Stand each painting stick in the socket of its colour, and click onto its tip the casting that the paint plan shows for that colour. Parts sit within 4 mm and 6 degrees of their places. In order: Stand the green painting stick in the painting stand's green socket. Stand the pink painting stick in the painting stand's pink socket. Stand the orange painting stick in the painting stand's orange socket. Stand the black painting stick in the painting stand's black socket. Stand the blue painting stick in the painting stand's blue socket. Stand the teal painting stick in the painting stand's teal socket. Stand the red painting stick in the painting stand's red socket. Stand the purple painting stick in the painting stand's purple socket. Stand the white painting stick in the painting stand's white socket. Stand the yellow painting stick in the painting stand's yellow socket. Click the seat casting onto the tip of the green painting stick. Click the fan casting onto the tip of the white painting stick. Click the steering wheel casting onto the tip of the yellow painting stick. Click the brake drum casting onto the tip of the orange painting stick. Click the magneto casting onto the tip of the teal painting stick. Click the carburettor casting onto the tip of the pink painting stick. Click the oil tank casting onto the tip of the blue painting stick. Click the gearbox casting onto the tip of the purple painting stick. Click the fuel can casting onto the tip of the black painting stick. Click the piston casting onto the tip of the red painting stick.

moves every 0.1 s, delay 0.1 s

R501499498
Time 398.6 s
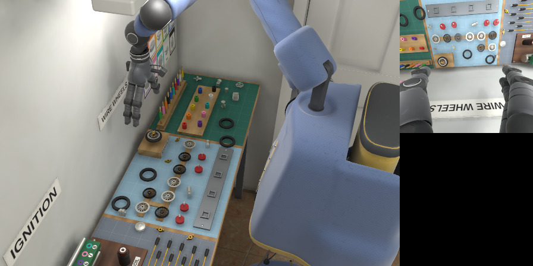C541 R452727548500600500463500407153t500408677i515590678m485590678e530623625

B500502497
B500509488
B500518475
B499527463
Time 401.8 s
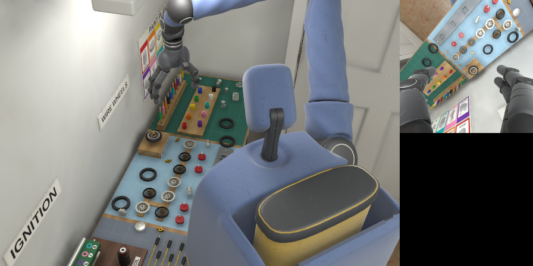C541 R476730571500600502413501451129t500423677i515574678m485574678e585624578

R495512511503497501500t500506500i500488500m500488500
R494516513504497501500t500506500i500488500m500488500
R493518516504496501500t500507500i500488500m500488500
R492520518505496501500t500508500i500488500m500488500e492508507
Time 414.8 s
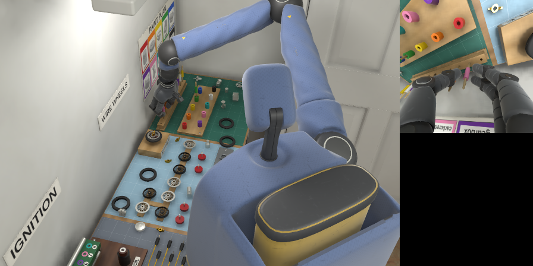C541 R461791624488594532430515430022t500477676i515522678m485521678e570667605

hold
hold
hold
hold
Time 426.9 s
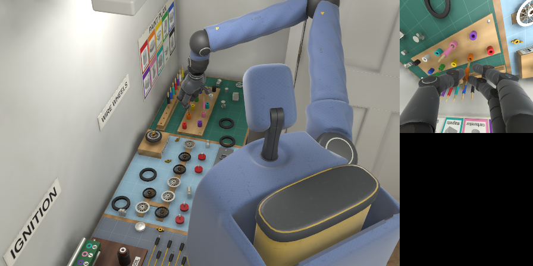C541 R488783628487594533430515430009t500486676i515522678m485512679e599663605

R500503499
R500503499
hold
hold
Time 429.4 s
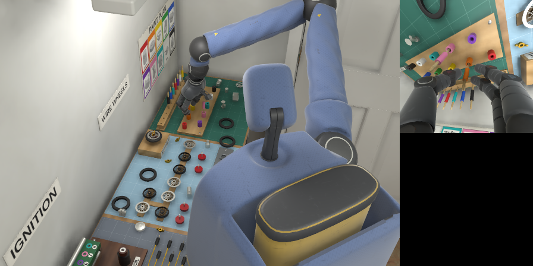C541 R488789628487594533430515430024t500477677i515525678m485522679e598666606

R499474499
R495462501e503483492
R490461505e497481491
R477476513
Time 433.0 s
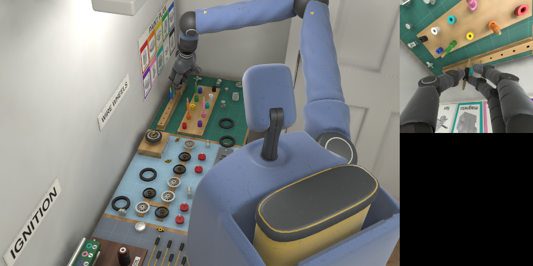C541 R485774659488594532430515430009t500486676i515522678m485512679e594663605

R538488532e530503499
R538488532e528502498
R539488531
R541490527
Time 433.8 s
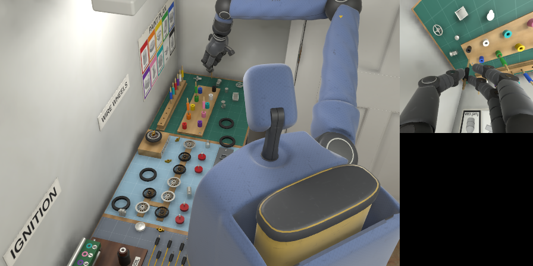C541 R516774679488594532430515430009t500486676i515522678m485512679e621669604

R506525500
R500514499
hold
hold
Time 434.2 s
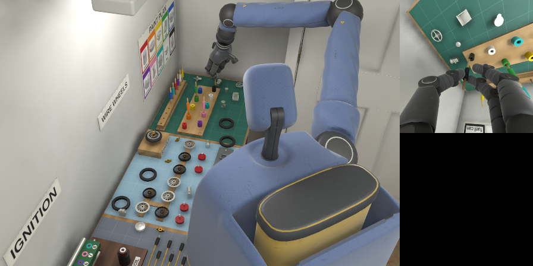C541 R517781680488594532430515430009t500486676i515522678m485512679e622674605

R500498498
hold
R499500499500500501500
R498502498499500503500
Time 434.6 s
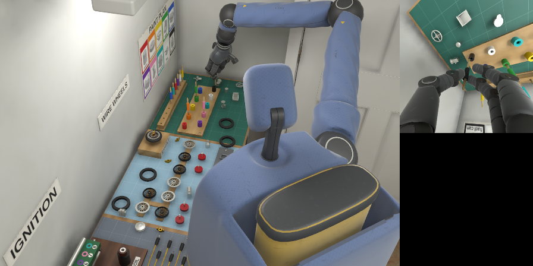C541 R517782680487594532430514430009t500486676i515522678m485512679e622674605

R499502498499500503500
R499502498
R499501498500500501500
R499502499
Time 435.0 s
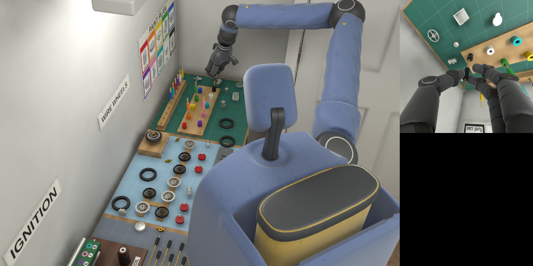C541 R517783679485594531430512430009t500486676i515522678m485512679e624676606

R499502499
R500503499
R500502499
hold
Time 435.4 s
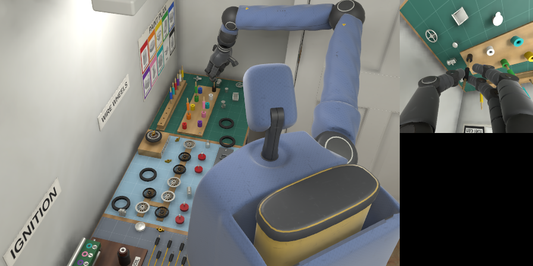C541 R517785679485594531430512430009t500486676i515522678m485512679e624677606

hold
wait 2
R500502498
R500507498
R500510499
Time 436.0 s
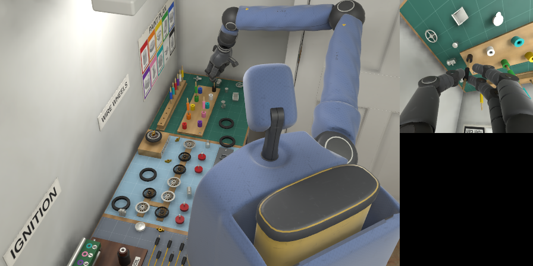C541 R517786679485594531430512430009t500486676i515522678m485512679e624678606

R499509499
R499505498
hold
hold
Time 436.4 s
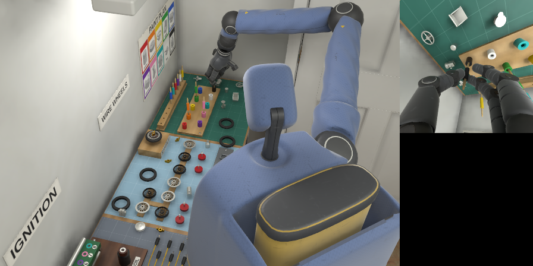C541 R517790679485594531430512430009t500486676i515522678m485512679e624680607

hold
Rt500501500m500501499
Rt500501500m500501500
Rt500499500i500501500
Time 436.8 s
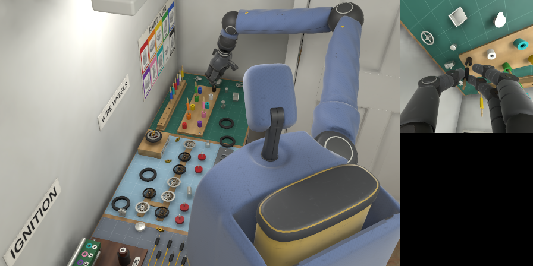C541 R517790679485594531430512430010t500486677i515522678m485513678e624680607

Rt500498500i500503500m500501500
Rt500496500i500504500m500502500
Rt500495500i500505500m500504500
Rt500494500i500503500m500508500
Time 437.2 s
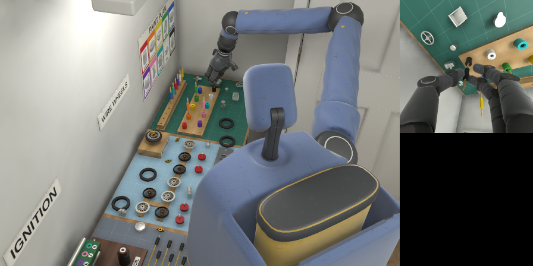C541 R517790679485594531430512430016t500482677i515526678m485515679e624680607

R500496499i500499500
R500486499t500497500i500496500
R499473499i500495500e499490497
R496462497m500500499e497483495
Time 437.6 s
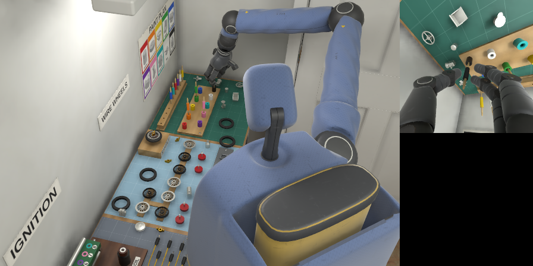C541 R517786679485594531430512430023t500477677i515524678m485522679e625677606

R490458493e493481495
R476470485500500499500e482486499
R464486478e470491504
R456498474500500498500e464495506
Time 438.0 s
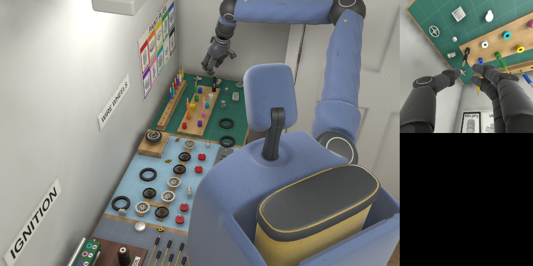C541 R510772675485594531430512430022t500477677i515522678m485521678e618670605

R455500473e462496506
R456502472501500499500e462497505
R457501473501500499500e462497504
R456501473e460499504
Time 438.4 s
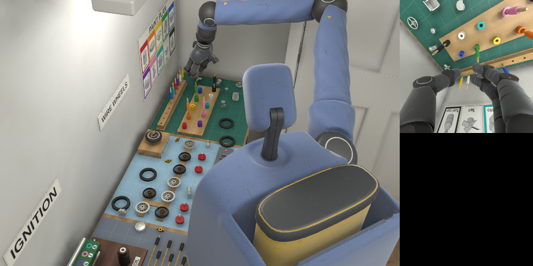C541 R491773664487594532430514430022t500477677i515522678m485521678e601667606

R455501474e459500503
R456505474500500499500e458502502
R461510476e461505502
R475522484
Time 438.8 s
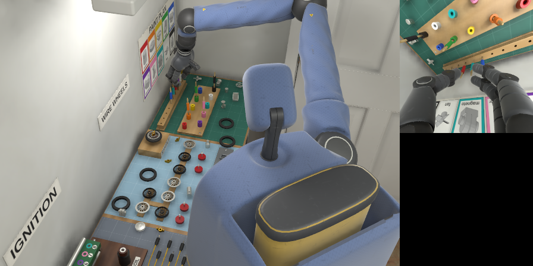C541 R472776653488594532430515430022t500477677i515522678m485521678e583667607

R491532492
R500534497
R500525499
R500513499
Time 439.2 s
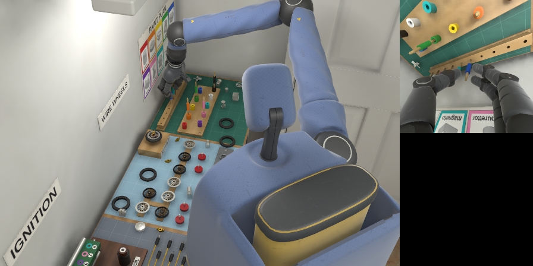C541 R468790650488594532430515430022t500477677i515522678m485521678e580674610

hold
hold
hold
hold
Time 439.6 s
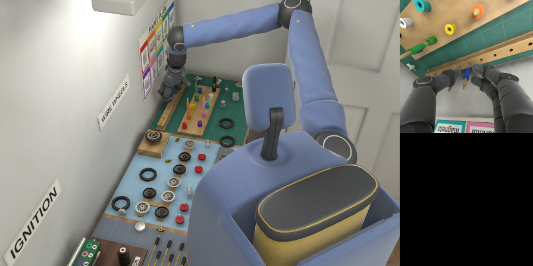C541 R468791650488594532430515430022t500477677i515522678m485521678e580675610

R499499499
R499499499
R499499499
hold
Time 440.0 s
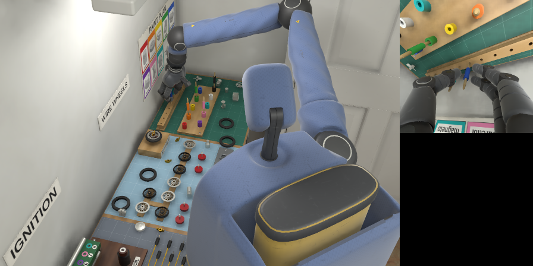C541 R468791650488594532430515430022t500477677i515522678m485521678e580675610

hold
Rt500509500m500491500
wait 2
Rm500497500
Rm500498500
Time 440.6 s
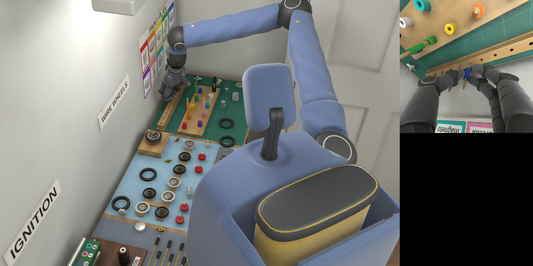C541 R468791650488594532430515430011t500485677i515522678m485514678e580675610

Rt500502500m500497500
Rt500503499m500496499
Rm500495499
Rt500503499m500495499
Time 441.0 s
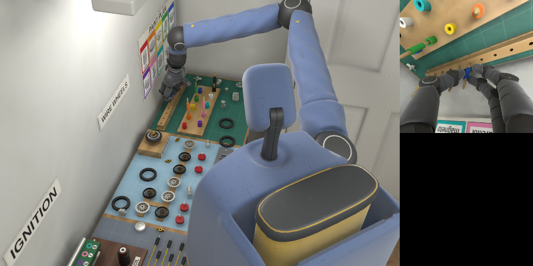C541 R468791650488594532430515430009t500486677i515522678m485513679e580675610

Rm500494498
hold
hold
R500488499e499493497
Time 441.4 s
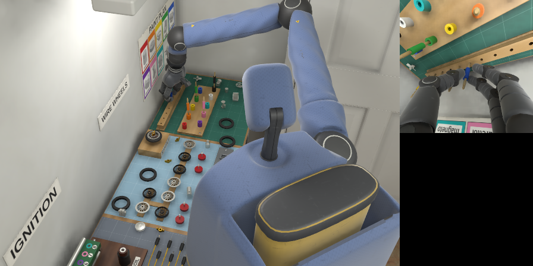C541 R468791650488594532430515430009t500486677i515522678m485512679e580675610

R500476499
R502468500
R505468503500501500500
R511476509500507500500
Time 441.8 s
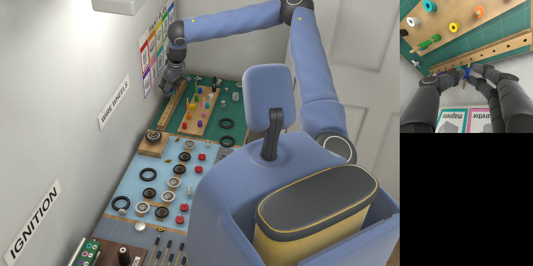C541 R469781651488594532430515430009t500486677i515522678m485512679e582669607

R517485514500514499500
R523494518500517499500e500500500
R525498520501518500500e502502501
R527500521501518500500e503506503
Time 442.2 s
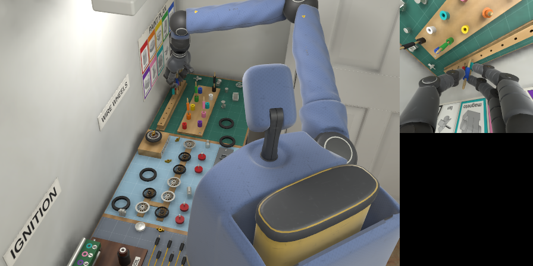C541 R479776659496594534416515448009t500486677i515522678m485512679e584667607

R528500521500518499500e502506503
R527500521500518499500e499502501
R526500521501518499500e495493497
R525500520501518500500e495494497
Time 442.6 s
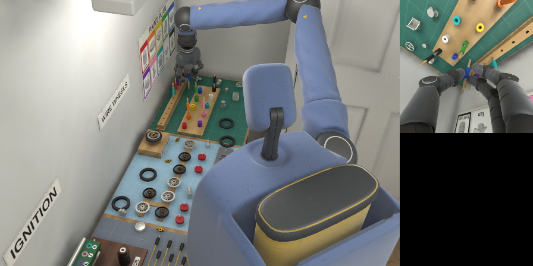C541 R489777668504594533406515470009t500486677i515522678m485512679e585667607

R522500518501517500500
R517506513500512499500
R511511508500506499500
R505508503
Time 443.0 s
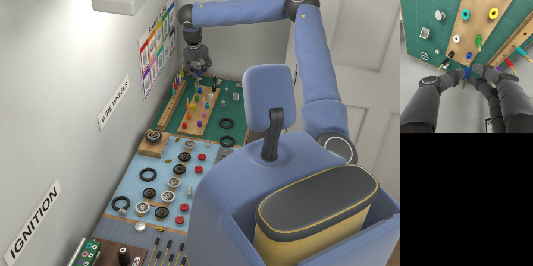C541 R498780675511594532402515490009t500486677i515522678m485512679e584668607

R501501499501501500500
hold
hold
hold
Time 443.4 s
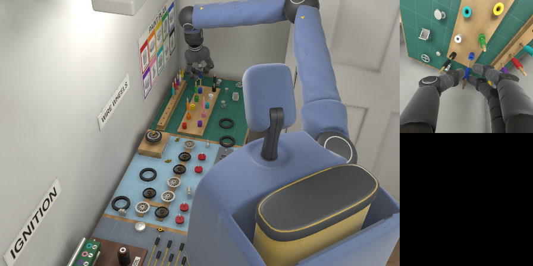C541 R499781676512594532402515491009t500486677i515522678m485512679e584669608

hold
R499502499
R499504498499500501500
R499504498
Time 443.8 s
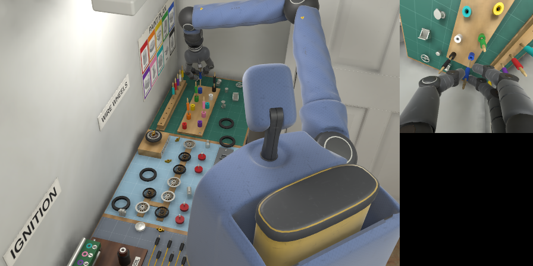C541 R499782676511594532401515491009t500486677i515522678m485512679e584670608

R500503499
R500503499
R500503498
hold
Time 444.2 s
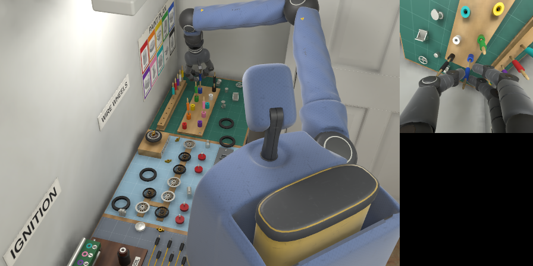C541 R499785676511594531401515491009t500486677i515522678m485512679e585671609

R499499499
hold
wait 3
R500498498
hold
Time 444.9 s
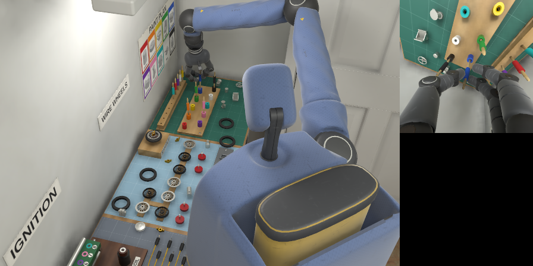C541 R499785676511594531401514491009t500486677i515522678m485512679e585671609

hold
R500498498
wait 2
R500502499
R500507499
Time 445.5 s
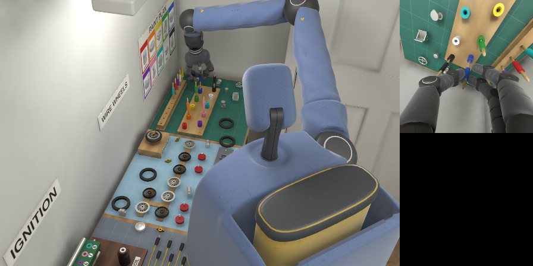C541 R499785675511594531401514491009t500486677i515522678m485512679e585671609

R500510499
R499509499
R499505498
hold
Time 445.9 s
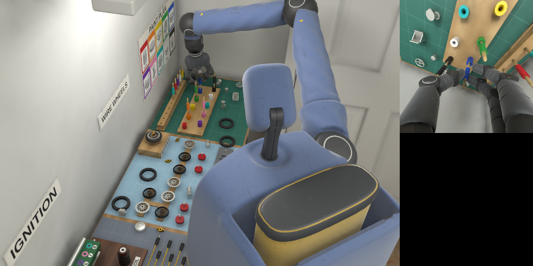C541 R499789676511594531401515491009t500486677i515522678m485512679e584674610

hold
R500498499
Rt500500499m500501500
Rt500500499m500501500
Rt500499500i500501500
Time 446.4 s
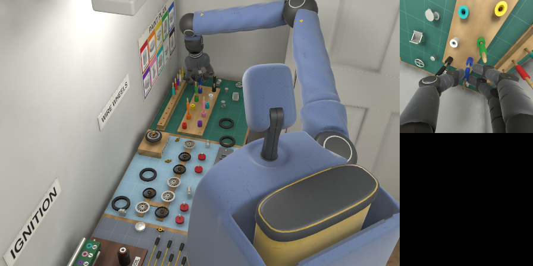C541 R499789676511594531401514491010t500485677i515522678m485513679e584674610

Rt500498501i500503500m500501500
Rt500497501i500504500m500503500
Rt500496500i500505500m500504500
Rt500493499m500508499
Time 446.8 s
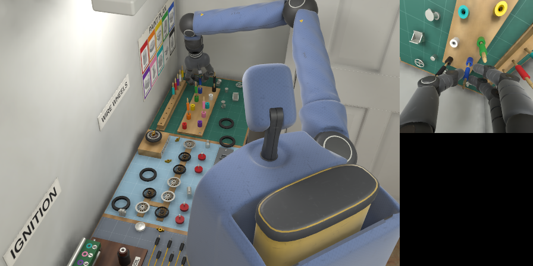C541 R499789676511594531401514491015t500483677i515525678m485515679e584674610

Ri500501500m500506499
R500496499i500497500e497499500
R500486499t500499500i500495500e497494498
R499474498i500495500e499489496
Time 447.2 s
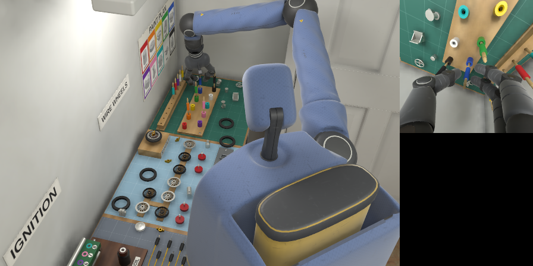C541 R499788676511594531401515491024t500477676i515525678m485521678e584672609

R495467495500498500500
R490466493500495500500
R484478490500489499500
R480490487500485499500
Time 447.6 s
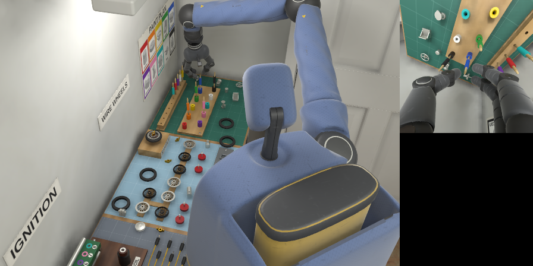C541 R496776674509594532402514486023t500477676i515522678m485522678e585665606

R477497485500483500500
R475498484500482500500e498499499
R475498484501482500500e496497498
R475498483501482500500e497499499
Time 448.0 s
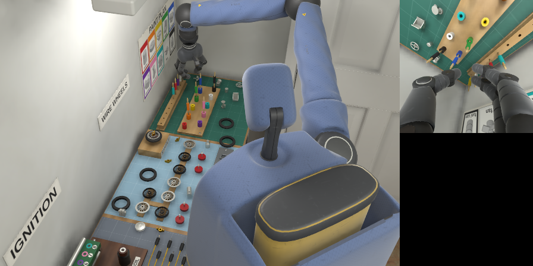C541 R486775668501594534409515461022t500477676i515521678m485522678e583664605

R475497484500482501500e498500500
R476498485500482501500
R478501486500483500500
R481506488500485500500
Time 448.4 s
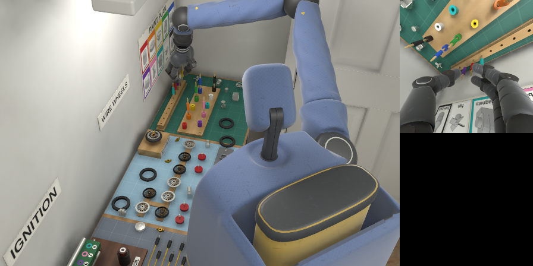C541 R474775661492594533425516436022t500477676i515521678m485522678e582663605

R487520491500490500500
R493532495
R498534497e495521509
R499526499e497515506
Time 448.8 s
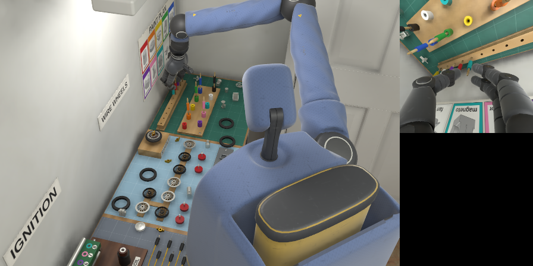C541 R471787659489594532431516430022t500477676i515521678m485522678e579669607

R500514498
hold
hold
hold
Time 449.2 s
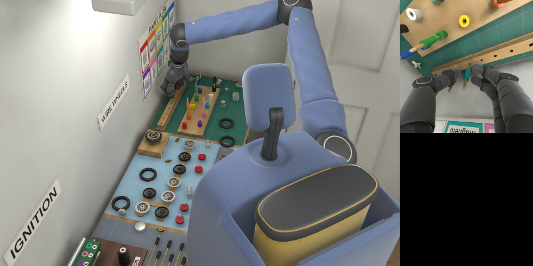C541 R471791659489594532431516430022t500477676i515521678m485522678e579671608

Rt500509500m500491500
hold
hold
hold
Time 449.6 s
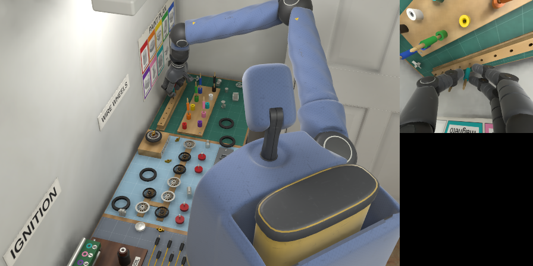C541 R471791659489594532431516430010t500485677i515521678m485514678e579671608

Rm500498500
Rt500502500m500497500
Rm500495500
Rt500503500
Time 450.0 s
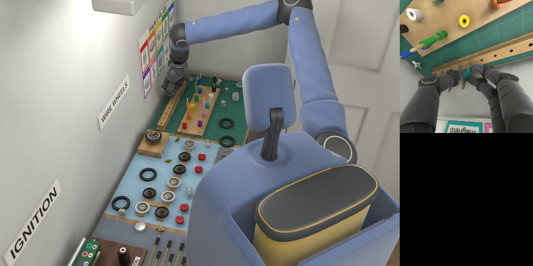C541 R471791659489594532431516430010t500486677i515521678m485513679e579671608

Rt500503500m500494499
Rt500504499m500495498
Rm500495496
hold
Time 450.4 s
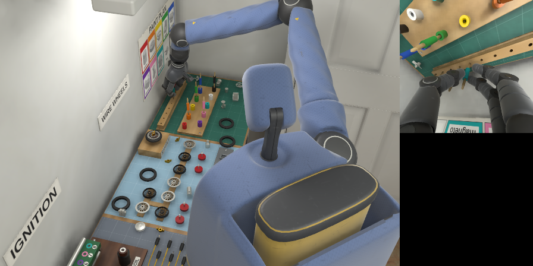C541 R471791659489594532431516430009t500486677i515521678m485512679e579671608

R499497499
R499488499
R500478498
R504473497500501500500
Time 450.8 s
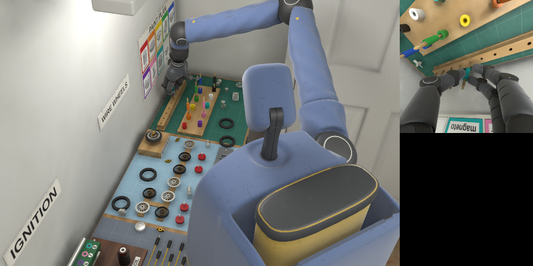C541 R471785659489594532430516430009t500486677i515521678m485513677e580669607

R508474495500503500500
R516482493500509500500e509491496
R523490491500515500500e509493497
R528495490500517500500
